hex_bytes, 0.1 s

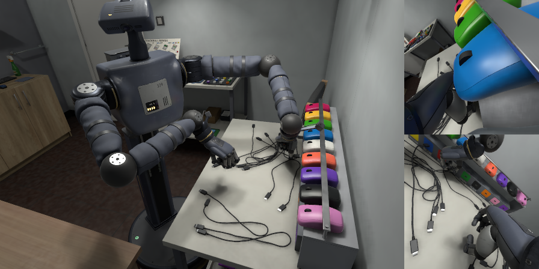R 37 590 740, 0 100 0, 93 0 -36, 12, tips 17 27 106, 18 66 108, 6 43 74, -10 40 66, -21 39 59. L 319 641 840, 6 99 -12, -13 -11 -99, 0, tips 14 -38 106, 19 -51 108, 6 -44 67, -10 -41 59, -21 -40 54. Base. Camera 672, -4 51 86, 100 8 0

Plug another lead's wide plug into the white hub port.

800800800800800800DFC80080080080080080080080080080080080080080080080E803800800800800FFB800800800800800800800800800800800800800800800800800800
